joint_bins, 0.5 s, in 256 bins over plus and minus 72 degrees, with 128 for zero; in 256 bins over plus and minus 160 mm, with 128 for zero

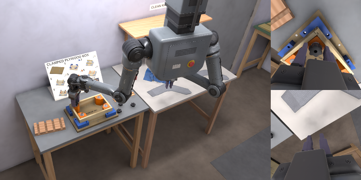R joints -32 12 -18 128 5 -94 30, 231 -180 167, 0 0 -100, -23 -97 0, 22. L joints 2 2 39 88 19 -91 -9, 338 522 111, 0 0 -100, 75 -66 0, 47. Torso joints 687. Base. Camera -1047 788 1420, 68 -36 -64, -41 -91 8

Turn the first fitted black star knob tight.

128 128 128 128 128 128 128 60 134 131 119 121 185 129 194 127 128 128 128 128
